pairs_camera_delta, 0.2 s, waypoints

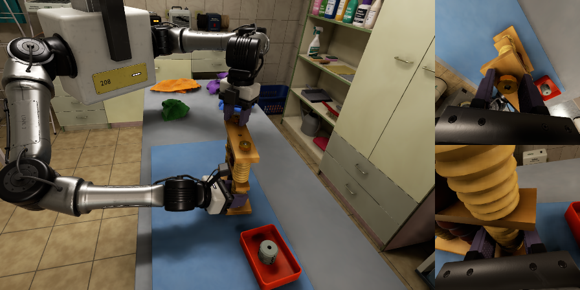R 58 136 662, 86 8 50, 38 55 -74, 41. L 53 -78 662, -5 81 58, 82 36 -44, 39. Camera 553, 5 -81 -58

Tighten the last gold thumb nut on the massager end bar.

R: position x=+0 y=+0 z=+0 grip=-10 | L: position x=+0 y=+0 z=+0 rotation rx=+0.1 ry=-1.5 rz=-1.1 grip=-39
